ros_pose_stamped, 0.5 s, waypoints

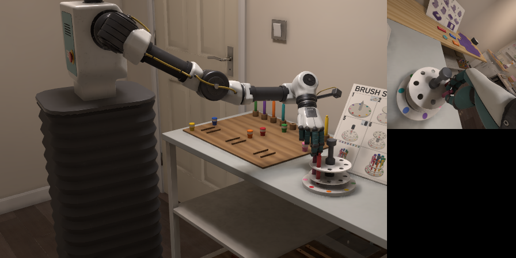R 530 -479 113, -6 -8 -100, -44 -89 10, 7, tips 15 36 125, 24 59 125, 7 57 126, -11 43 56, -22 42 51. Base. Camera -440 -1627 691, 41 85 -32, 90 -44 -3
pose: {position: {x: 0.5304, y: -0.4790, z: 0.1127}, orientation: {x: 0.973, y: -0.226, z: -0.017, w: 0.047}}
gripper: {position: 0.0072}
thumb: {thumb_x: 0.0153, thumb_y: 0.0360, thumb_z: 0.1246}
index: {index_x: 0.0244, index_y: 0.0592, index_z: 0.1255}
middle: {middle_x: 0.0066, middle_y: 0.0571, middle_z: 0.1259}
ring: {ring_x: -0.0106, ring_y: 0.0429, ring_z: 0.0556}
little: {little_x: -0.0221, little_y: 0.0421, little_z: 0.0510}
base: {forward: 0.0000, left: 0.0000, turn_left: 0.000}

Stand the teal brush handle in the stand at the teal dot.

pose: {position: {x: 0.5321, y: -0.4732, z: 0.1424}, orientation: {x: 0.977, y: -0.209, z: -0.017, w: 0.046}}
gripper: {position: 0.0199}
thumb: {thumb_x: 0.0153, thumb_y: 0.0294, thumb_z: 0.1247}
index: {index_x: 0.0233, index_y: 0.0641, index_z: 0.1254}
middle: {middle_x: 0.0067, middle_y: 0.0644, middle_z: 0.1259}
ring: {ring_x: -0.0104, ring_y: 0.0405, ring_z: 0.0616}
little: {little_x: -0.0210, little_y: 0.0392, little_z: 0.0580}
base: {forward: -0.0001, left: 0.0000, turn_left: 0.000}
